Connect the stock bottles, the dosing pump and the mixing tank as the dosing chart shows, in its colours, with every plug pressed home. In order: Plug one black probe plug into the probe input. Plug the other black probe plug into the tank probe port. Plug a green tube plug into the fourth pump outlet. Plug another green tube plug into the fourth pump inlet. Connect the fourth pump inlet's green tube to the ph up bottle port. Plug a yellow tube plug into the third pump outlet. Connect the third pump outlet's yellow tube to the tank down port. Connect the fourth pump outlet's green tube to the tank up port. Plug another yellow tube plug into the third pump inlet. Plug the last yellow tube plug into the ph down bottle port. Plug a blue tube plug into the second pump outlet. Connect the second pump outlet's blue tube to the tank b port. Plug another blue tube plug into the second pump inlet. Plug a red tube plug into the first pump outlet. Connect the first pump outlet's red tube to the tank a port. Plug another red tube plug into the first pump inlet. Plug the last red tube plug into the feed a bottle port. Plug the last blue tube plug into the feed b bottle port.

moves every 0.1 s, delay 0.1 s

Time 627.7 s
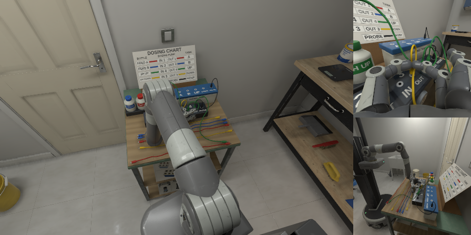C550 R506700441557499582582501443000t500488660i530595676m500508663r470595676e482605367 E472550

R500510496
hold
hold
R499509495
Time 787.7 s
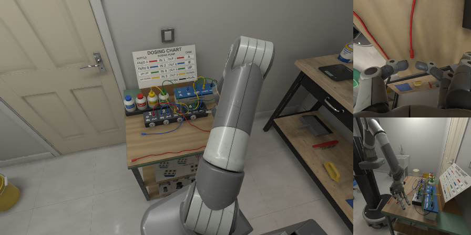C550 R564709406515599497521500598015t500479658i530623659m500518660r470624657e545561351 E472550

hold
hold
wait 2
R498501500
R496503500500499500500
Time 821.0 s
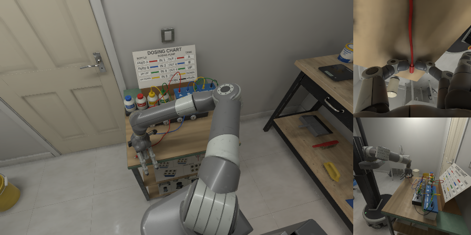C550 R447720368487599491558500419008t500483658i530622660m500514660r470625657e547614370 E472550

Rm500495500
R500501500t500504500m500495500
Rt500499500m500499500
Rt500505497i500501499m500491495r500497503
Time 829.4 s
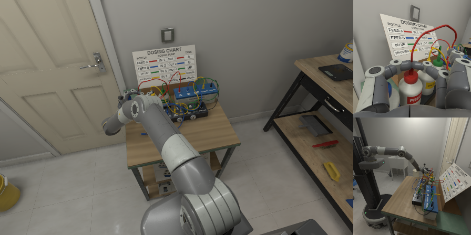C550 R440680456545488588589501454000t500488659i530595677m500508661r470595676e470619362 E472550

R499502499
hold
hold
Rt500514490i500503498m500477483r500503499
R500501499t500506495i500514492m500489491r500514493
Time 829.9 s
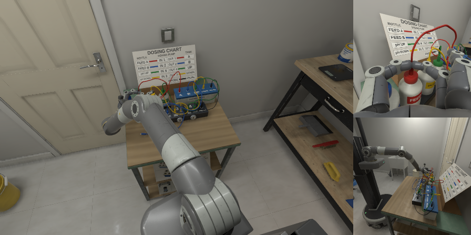C550 R440680455545489588589500454000t500488659i530595676m500508661r470595676e471618362 E472550

Rt500496498i500520489m500504497r500522488
R499501499t500492499i500521487m500510499r500521487
R498501497t500491501i500516489m500511500r500517487
R497499495t500493501i500507494r500512490
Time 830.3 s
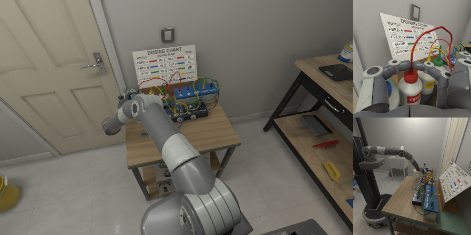C550 R440681455545489588589500454010t500482657i530618663m500516659r470617664e471618362 E472550

R495497490t500497501i500505496m500503501r500511490
R493495485i500505496r500512488
R492495482499500500500t500501500m500499500r500511488
R492496481498499501500r500510489
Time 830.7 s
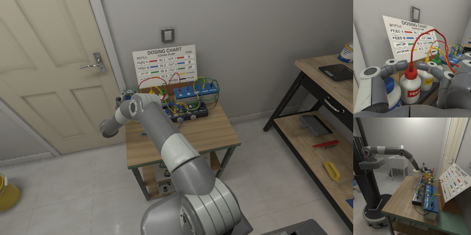C550 R438679450545489589589500455016t500479658i530624658m500519660r470625657e470616361 E472550

R496496483495497503500r500510489e507481503
R500497485491495504500i500502498
R505497486487491505500r500507492
R506497484484487506500r500505493
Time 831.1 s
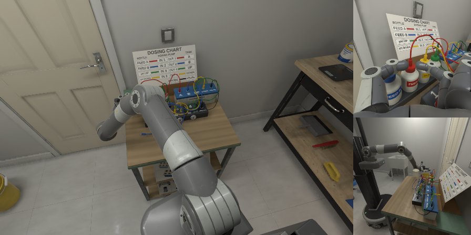C550 R436678443538501593593500462015t500480658i530623658m500518660r470629653e473606362 E472550

R507497483482484506500r500502498
R508497484481481504500r500498502
R508497484480479503500r500497503e558454500
R508498484480480502500r500496504e559458496
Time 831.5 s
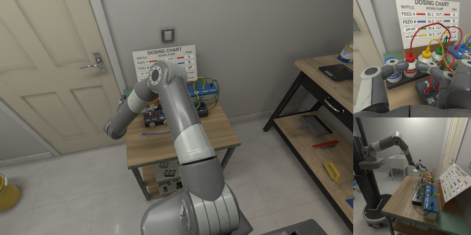C550 R439678434508532594600500492015t500480658i530623659m500518660r470627655e498581364 E472550

R507498484480481500500r500499501e553461490
R506498485480484498500e546464486
R506498485480489498500r500500499e533468483
R505498485480494498500e520471482
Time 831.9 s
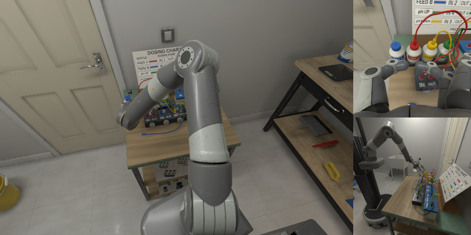C550 R441677427489558581599500514015t500480658i530623659m500518660r470624657e516566359 E472550

R504498485479500497500r500501499e508475483
R503497486480505497500r500503497
R502497487481511499500r500503497e497491493
R502498488482516499500r500504496e501503502
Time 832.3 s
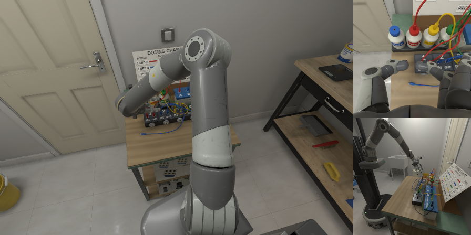C550 R443677421493576564599500510015t500480658i530623659m500518660r470622660e517558354 E472550

R503499488481520500500e497507505
R503499488481524502500e492506505
R502499487481528503500e492507506
R503500486480530505500
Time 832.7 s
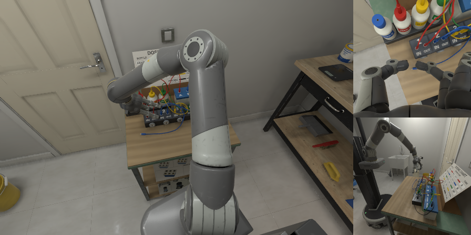C550 R445677414508591541597501478015t500480658i530623659m500518660r470621660e516559354 E472550

R504505486481530508500
R506512486482529509500
R506523487484526510500
R505535488486523511500
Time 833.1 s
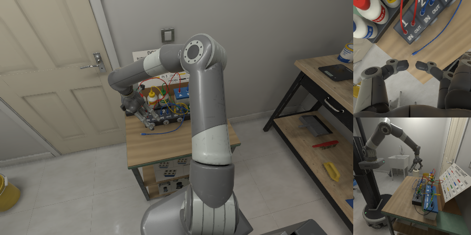C550 R447681407507599511578501438015t500480658i530623659m500518660r470621660e517563357 E472550

R504544491489517510500e518530517
R503547494493511507500e513532517
R502544496496506504500
R501537498
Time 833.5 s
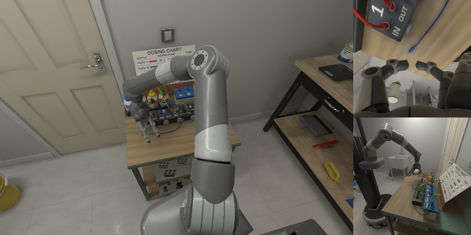C550 R448700402496600496562500422015t500480658i530623659m500518660r470621660e522575364 E472550

R500526499
R500514500
R500505500
hold
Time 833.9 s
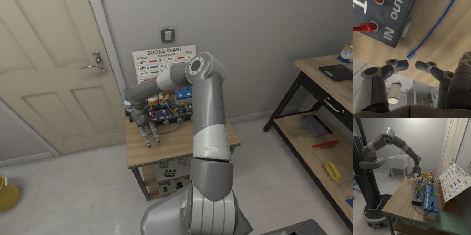C550 R448709402495600496561500421015t500480658i530623659m500518660r470621660e522582367 E472550

hold
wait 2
R502501500
R504503500
R507509501
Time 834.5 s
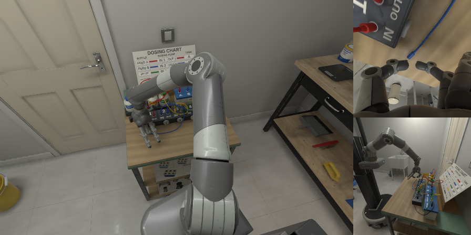C550 R448710402495600496561500421015t500480658i530623659m500518660r470621660e522582367 E472550

R508514501500500501500
R507517501
R506517500
R503514500
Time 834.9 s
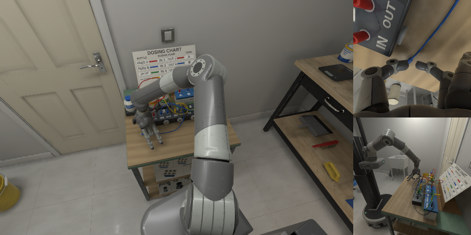C550 R452716403494600496561500421015t500480658i530623659m500518660r470621660e523586369 E472550

R501510500t500504500i500502498m500496500r500503497
R501506500t500505500m500495500
R500504500t500499500m500495500
Rt500498500m500495500
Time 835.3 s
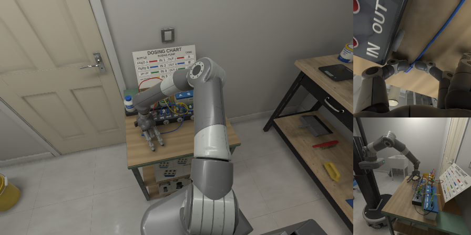C550 R452720403494600496561500421010t500482658i530622659m500516660r470621661e523588369 E472550

Rm500495500
Rm500495500
Rm500495500
Rm500494500
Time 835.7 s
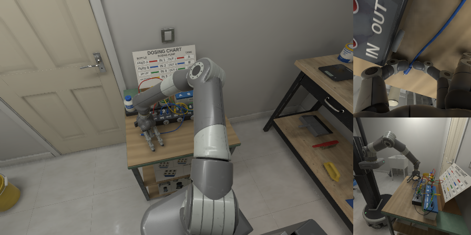C550 R452721403494600496561500421007t500480658i530622659m500510660r470620661e523588370 E472550

Rm500494500
Rt500502499m500499499
Rt500506498i500501499m500495496r500503497
Ri500499500m500495496r500501499
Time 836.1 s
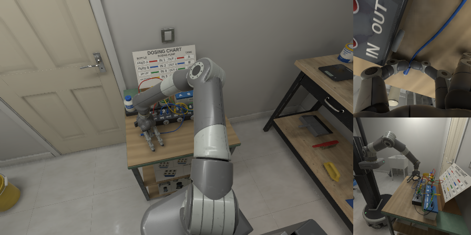C550 R452720403494600496561500421002t500481658i530622659m500506660r470620661e523588370 E472550

Rt500506498i500498501m500494497r500500499
Ri500499501r500500499
R500501500i500499500m500494497r500501499
Rt500505497m500493496r500502498
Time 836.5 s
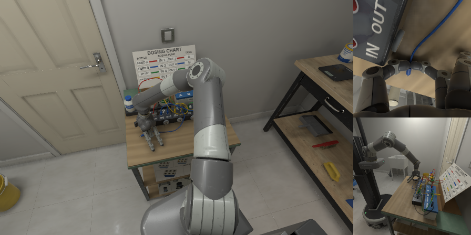C550 R452720403494600496561500421000t500483658i530619662m500505659r470616664e523588370 E472550

Rt500506497i500498501m500492496r500503498
Ri500492506m500491495
Rt500507497i500494505r500502498
R500499500t500507496i500493505m500490494
